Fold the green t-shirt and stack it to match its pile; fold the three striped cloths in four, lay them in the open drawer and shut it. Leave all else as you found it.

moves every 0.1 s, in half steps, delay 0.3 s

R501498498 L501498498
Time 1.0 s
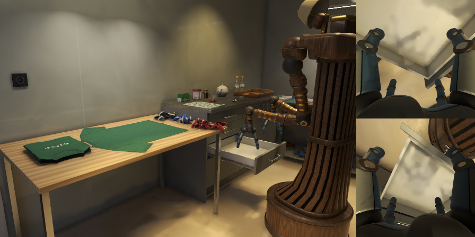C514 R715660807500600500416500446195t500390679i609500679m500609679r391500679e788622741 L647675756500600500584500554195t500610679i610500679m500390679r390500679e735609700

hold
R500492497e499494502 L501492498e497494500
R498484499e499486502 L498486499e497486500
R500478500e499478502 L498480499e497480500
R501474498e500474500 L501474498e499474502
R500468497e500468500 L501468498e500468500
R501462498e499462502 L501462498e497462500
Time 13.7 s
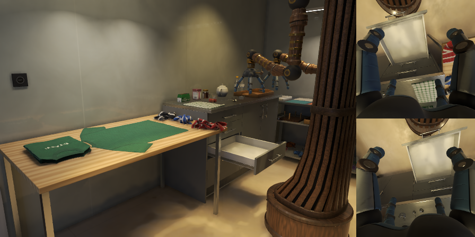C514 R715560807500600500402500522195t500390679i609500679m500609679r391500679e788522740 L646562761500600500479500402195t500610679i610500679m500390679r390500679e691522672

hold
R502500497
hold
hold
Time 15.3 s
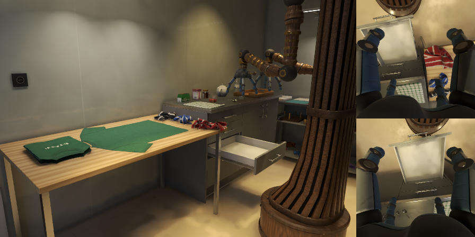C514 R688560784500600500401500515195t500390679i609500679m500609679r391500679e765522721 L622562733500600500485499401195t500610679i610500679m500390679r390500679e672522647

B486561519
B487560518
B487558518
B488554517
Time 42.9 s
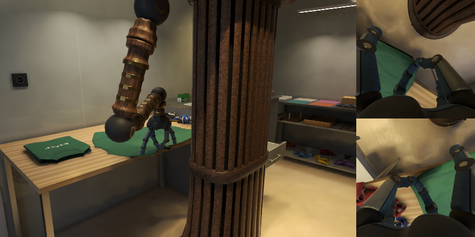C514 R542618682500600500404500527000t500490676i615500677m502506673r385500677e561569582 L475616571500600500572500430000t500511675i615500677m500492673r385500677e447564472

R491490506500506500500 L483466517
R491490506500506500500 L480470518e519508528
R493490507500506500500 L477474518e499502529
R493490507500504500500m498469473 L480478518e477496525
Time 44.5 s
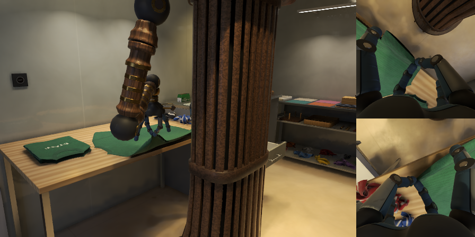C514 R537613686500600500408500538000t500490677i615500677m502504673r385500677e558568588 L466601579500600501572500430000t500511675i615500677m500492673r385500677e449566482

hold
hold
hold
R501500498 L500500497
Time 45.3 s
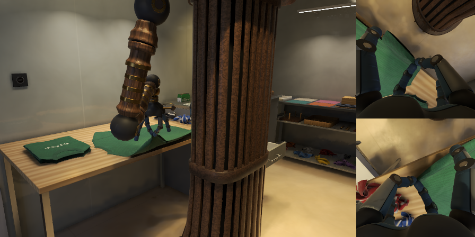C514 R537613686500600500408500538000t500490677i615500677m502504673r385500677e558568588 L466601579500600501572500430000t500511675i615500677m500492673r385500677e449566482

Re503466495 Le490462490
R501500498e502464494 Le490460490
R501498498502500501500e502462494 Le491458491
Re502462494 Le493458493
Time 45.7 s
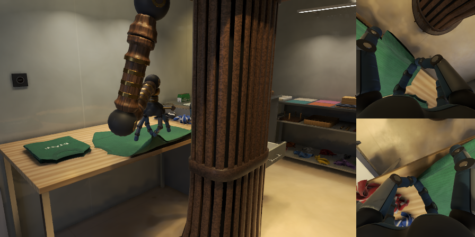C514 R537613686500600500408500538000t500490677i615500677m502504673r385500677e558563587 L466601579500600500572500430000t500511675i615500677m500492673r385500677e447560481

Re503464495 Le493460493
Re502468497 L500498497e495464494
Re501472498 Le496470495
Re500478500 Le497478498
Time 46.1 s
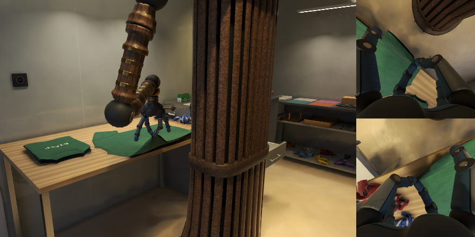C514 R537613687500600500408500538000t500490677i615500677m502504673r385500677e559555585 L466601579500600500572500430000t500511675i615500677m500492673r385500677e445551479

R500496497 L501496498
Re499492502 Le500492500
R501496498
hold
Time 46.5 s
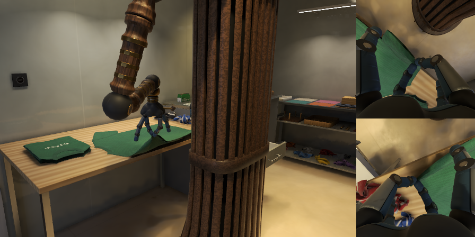C514 R537613686500600500408500538000t500490677i615500677m502504673r385500677e559549585 L466601579500600500572500430000t500511675i615500677m500492673r385500677e444544478

hold
hold
hold
hold
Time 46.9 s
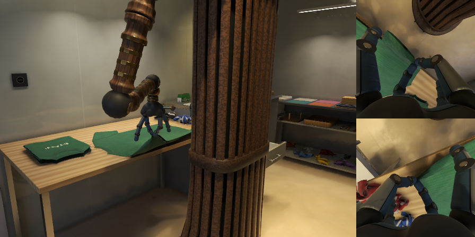C514 R537613686500600500408500538000t500490677i615500677m502504673r385500677e559548585 L467601579500600501572500430000t500511675i615500677m500492673r385500677e444543478

hold
hold
hold
hold
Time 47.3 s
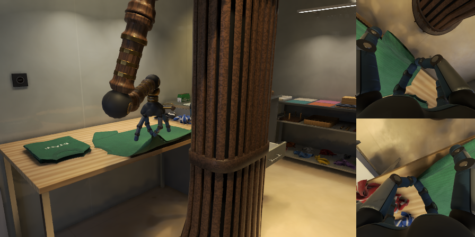C514 R537613686500600500408500538000t500490677i615500677m502504673r385500677e559548585 L466601579500600501572500430000t500511675i615500677m500492673r385500677e444543478

hold
hold
L489486509e527510510
R500496500 L475472521e555518519
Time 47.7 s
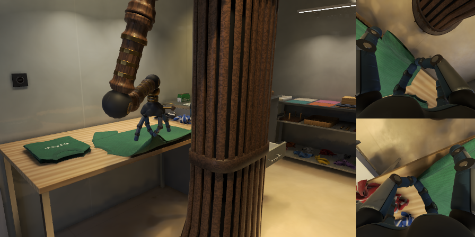C514 R537613686500600500408500538000t500490677i615500677m502504673r385500677e559548585 L466601579500600501572500430000t500511675i615500677m500492673r385500677e444543478

R495494504500502500500 L469472530e567518530
R489492509500506500500 L467478533e571516538
R485494514501506498500 L463480535e576514544
R484496516501506498500 L460482535e579512554
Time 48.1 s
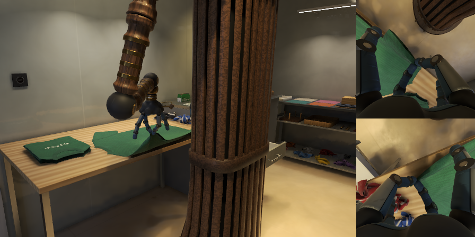C514 R537613687500600500408500538000t500490677i615500677m502504673r385500677e559548585 L464598582500600501572500430000t500511675i615500677m500492673r385500677e449545480

R482496514500506500500 L459486537e575506560
R484496513500506500500 L459488540
R484498516500506500500 L459490540
R482500514500506500500 L458494539
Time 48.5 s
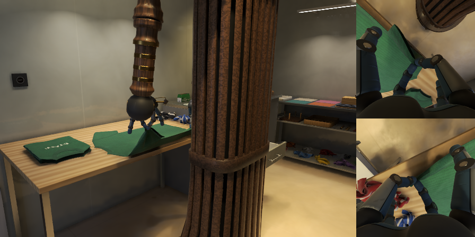C514 R534612689500600500409500541000t500490677i615500677m502504673r385500677e557547588 L456594589501600500571500430000t500511675i615500677m500492673r385500677e466548489

R482500514500506500500 L456496542
R482500514502506501500 L456498542
R481500516502506501500 L456502542e538478578
R482502514500506500500 L456504542
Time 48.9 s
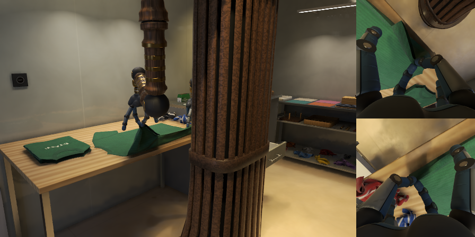C514 R530612694500600500411500546000t500490677i615500677m502504673r385500677e555546592 L446592599501600500571499430000t500511675i615500677m500492673r385500677e479547504

R482504514500506500500 L456506542500500503500
R481504516503506500500 L454510541
R482506514503506500500 L457514540
R484504513500506500500 L459516540
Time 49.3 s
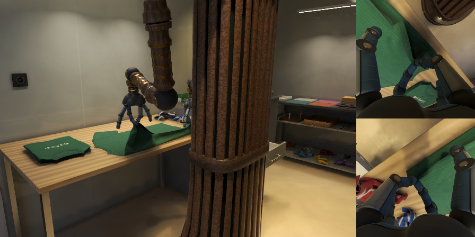C514 R526613698500600500414500550000t500490677i615500677m502504673r385500677e552545596 L436593609501600500571499430000t500511675i615500677m500492673r385500677e487543521

R484504513500506500500 L459518537
R484508513500506500500 L462520537
R484508513502506501500 L463522535
R485508511502506501500 L464524533
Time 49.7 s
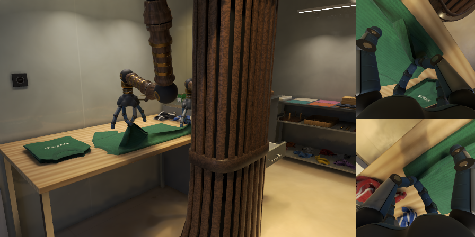C514 R522614702500600500416500554000t500490677i615500677m501504672r385500677e549544600 L426596619501600500572499430000t500511675i615500677m500492673r385500677e486537535

R487510511500506500500 L466526530
R487510511500506500500 L468528528
R489508509502506501500 L471530526
R490510507502506501500 L474532526
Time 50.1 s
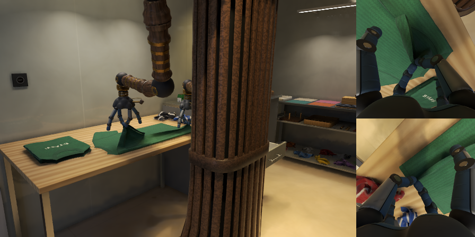C514 R518617705500600500419500558000t500490677i615500677m501504672r385500677e547543604 L417601627501600499571499430000t500511675i615500677m500492673r385500677e482532546

R491510506500506500500 L478534521e476476534
R491510506500506500500 L479534519
R492510504500506500500 L481536516
R495510504501506498500 L484536513
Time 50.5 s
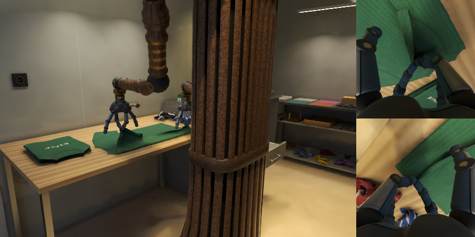C514 R515620708500600500422500562000t500490677i615500677m501504672r385500677e545541607 L410608634501600499572499430000t500511675i615500677m500492673r385500677e476527553

R495512504503506500500 L489536509
R494512501502506501500 L491536506
R498510499500506500500 L495536504
R498508499500506500500 L497532500
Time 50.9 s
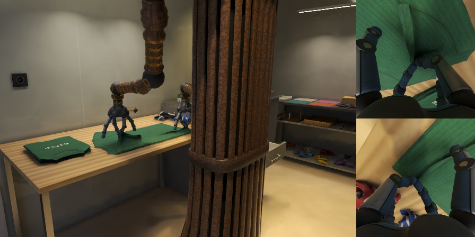C514 R514623709500600500425500566000t500490677i615500677m501504672r385500677e544540609 L406617638501600500572499430000t500511675i615500677m500492673r385500677e470523559

R498504499 L498520499
hold
hold
hold
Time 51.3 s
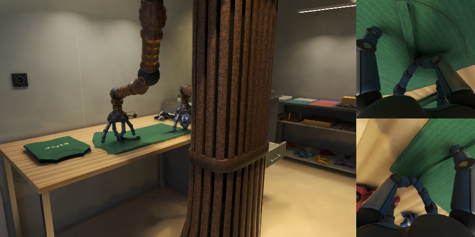C514 R513626710500600500428500569000t500490677i615500677m501504672r385500677e543540610 L404625640500600500572500430000t500511675i615500677m500492673r385500677e464520561

hold
L501498496
hold
hold
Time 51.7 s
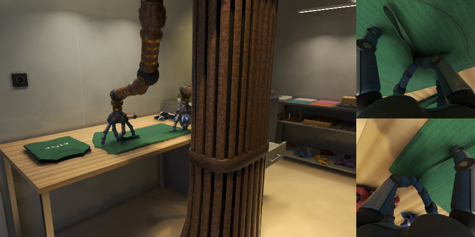C514 R513626710500600500428500570000t500490677i615500677m501504672r385500677e543540610 L404626640500600500572500430000t500511675i615500677m500492673r385500677e464520561

hold
hold
hold
hold
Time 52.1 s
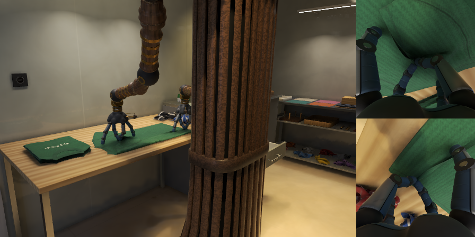C514 R513626710500600500428500569000t500490677i615500677m501504672r385500677e543540610 L404626640500600500572500430000t500511675i615500677m500492673r385500677e464520561

hold
hold
hold
Rt500521484i505500498m499477480r495500498 Lt500481486i505500498m500525480r495500498
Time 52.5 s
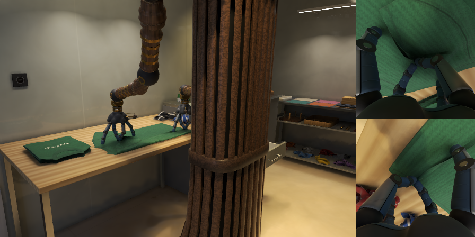C514 R513626710500600500428500569000t500490677i615500677m501504672r385500677e543540610 L404626640500600500572500430000t500511675i615500677m500492673r385500677e464520561

Rt500502495i515500492m499499496r483500491 Lt500499496i514500493m500504495r482500491
Rt500483501i525500485m499522505r481500489 Lt500516502i522500487m500482504r480500489
Rt500479503m499528507r479500487 Lt500521504m500476506r480500487
Rt500479504i515500489m499529508r483500487 Lt500522505i515500490m500473508r486500490
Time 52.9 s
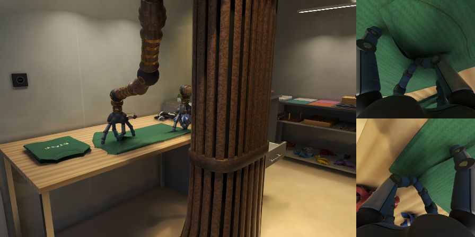C514 R513626710500600500428500569000t500490677i616500677m501504672r384500677e543540610 L404626640500600500572500430000t500511675i616500677m500492673r384500677e464520561

Rt500491502i509500493m500514504r488500491 Lt500510503i509500493m500486504r488500490
Ri506500495 Lt500502500i507500495m500496501r493500494
Li506500495
Rm500499500r496500496 Lt500499500i504500497
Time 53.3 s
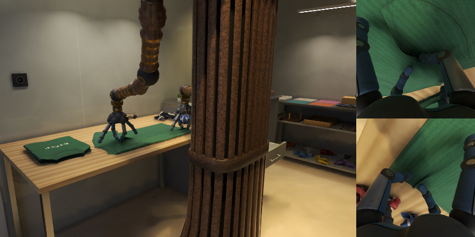C514 R513626710500600500428500570038t500470679i640500662m500528678r359500662e543540610 L404626640500600500572500430038t500530678i637500664m500472678r361500664e464520561

Ri502500498r497500497
hold
Rr496500496
hold
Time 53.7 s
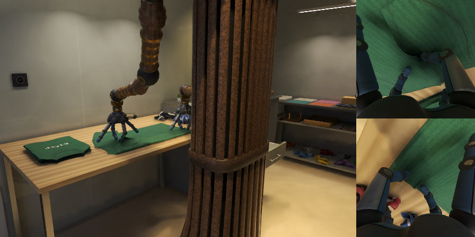C514 R513626710500600500428500570045t500468679i644500660m500533679r356500660e543540610 L404626640500600500572500430045t500532678i645500658m500468679r354500658e464520561

hold
hold
hold
hold
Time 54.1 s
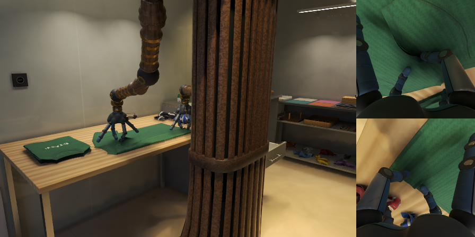C514 R513626710500600500428500570044t500468679i644500659m500532679r357500660e543540610 L404626640500600500572500430044t500532679i646500657m500468679r354500658e464520561

R496494502 L493492503
R491490506 L486488510
R489488509 L484488513
R489488509 L485488514
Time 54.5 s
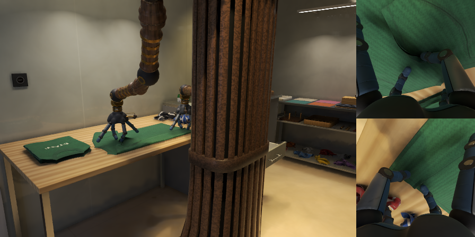C514 R513626710500600500428500570044t500468679i644500659m500532679r356500660e543540610 L404626640500600500572500430044t500532679i646500657m500468679r354500658e464520561

R490488507 L486488512
R487484505 L484484508
R473466490 L477466494
R460446474 L472448478
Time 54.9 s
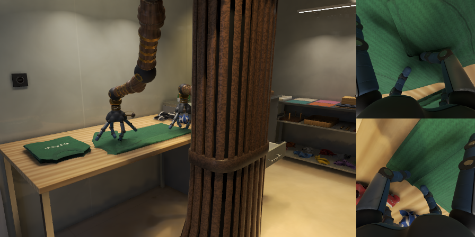C514 R511624713500600500428500570044t500468679i644500659m500532679r356500660e541539613 L401624643500600500572500430044t500532679i646500657m500468679r354500658e459516564

R453440466 L470440469
R452438468 L470440469
R453440469 L468440472e502496504
R453442469 L468442472
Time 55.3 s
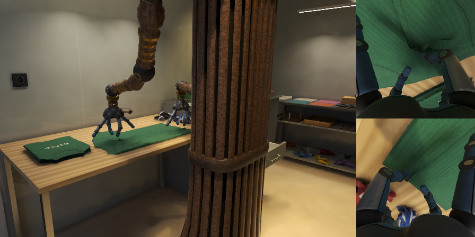C514 R506619712500600500428500570044t500468679i644500659m500532679r356500660e540539612 L397619644500600500572500430044t500532679i646500657m500468679r354500658e459516564

R453442469 L468440472
R456444472 L470444474
R474466481 L483466483
R491488491 L496488492
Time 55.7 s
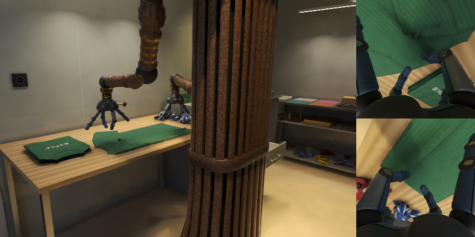C514 R495606705500600501428499570044t500468679i644500659m500532679r356500660e538539609 L390606638500600501572501430044t500532679i646500657m500468679r354500658e462518563

hold
hold
hold
hold
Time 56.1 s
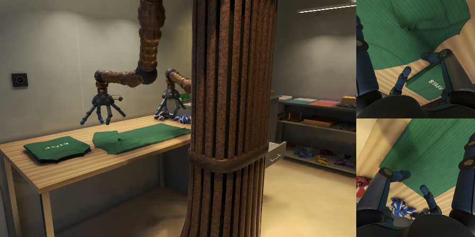C514 R488597701500600501428500570044t500468679i644500659m500532679r356500660e536539608 L384597634500600501572500430044t500532679i646500657m500468679r354500658e462519562

B502498500
B507491500
B514481501
B521472501
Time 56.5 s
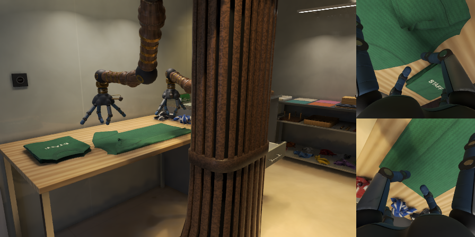C514 R488597701500600500428500570044t500468679i644500659m500532679r356500660e536539608 L385597634500600500572500430044t500532679i646500657m500468679r354500658e462518562

B527464501
B532458501
B536453501
B537451501
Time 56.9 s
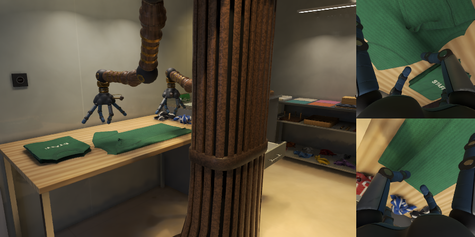C514 R488596709500600501428500569044t500468679i644500659m500532679r356500660e537539618 L385596641500600501572500430044t500532679i646500657m500468679r354500658e462518572

B537450502
B537452502
B535455501
B531459501
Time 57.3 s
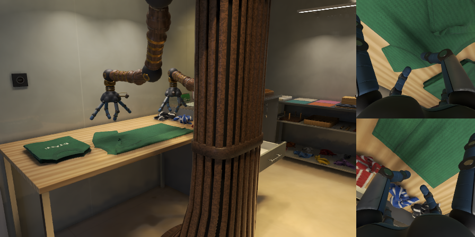C514 R492597736500600500428500569044t500468679i644500659m500532679r356500660e540539643 L389597668500600500572500431044t500532679i646500657m500468679r354500658e466518597

B525466501
B519474501
B513483500
B506492500
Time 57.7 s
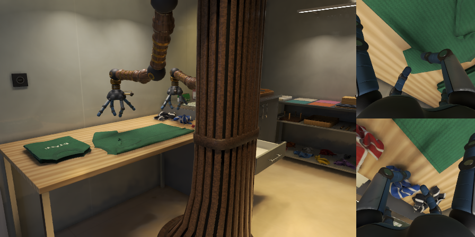C514 R494597758500600500427500569044t500468679i644500659m500532679r356500660e543539668 L391597690500600500572500431044t500532679i646500657m500468679r354500658e469518622

hold
hold
hold
hold
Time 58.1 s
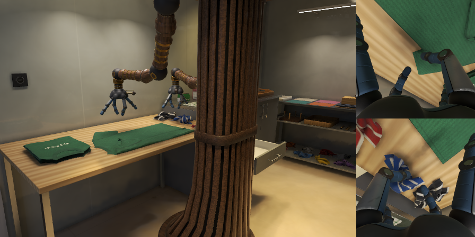C514 R496597771500600500427500569044t500468679i644500659m500532679r356500660e545539678 L393597703500600500572500431044t500532679i646500657m500468679r354500658e471519632

hold
hold
hold
hold
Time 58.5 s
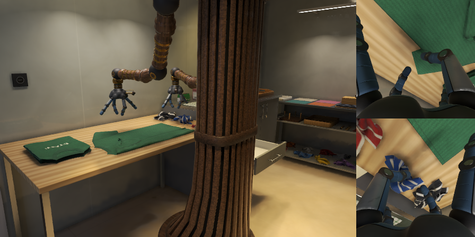C514 R495596770500600500427500569044t500468679i644500659m500532679r356500660e544539678 L393596702500600500572500431044t500532679i646500657m500468679r354500658e471518632

hold
hold
R501506498e495504507 L501506498e492502504
R501520498e495520507 L501520498e492516504
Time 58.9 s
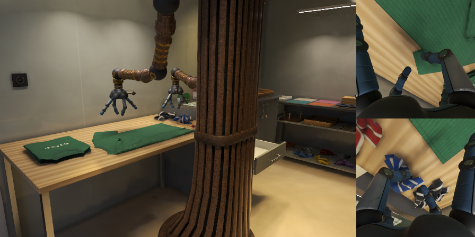C514 R496597771500600500427500569044t500468679i644500659m500532679r356500660e545539678 L393597702500600500572500431044t500532679i646500657m500468679r354500658e471518632

R501536498e495532507 L500536497e492530504
R500546497e497538505 L500546497e492536504
R500546497e497538505 L500546497e492536504
R500540497e497538505 L500542497e492536504
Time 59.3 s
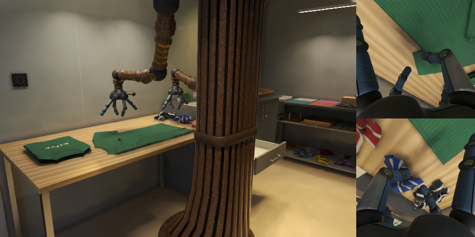C514 R496599770500600500427500569044t500468679i644500659m500532679r356500660e544541678 L393599702500600500572500431044t500532679i646500657m500468679r354500658e471521632

R500534497e497538505 L501536496e493536503
R501522496e494536505 L501522496e497534505
L500506497
hold
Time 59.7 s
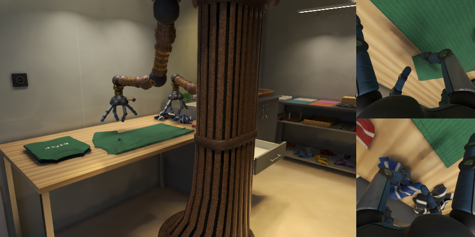C514 R496610771500600500427500569044t500468679i644500659m500532679r356500660e545551678 L393610702500600500572500431044t500532679i646500657m500468679r354500658e470530632

hold
hold
hold
R479506492500510500500 L475508490
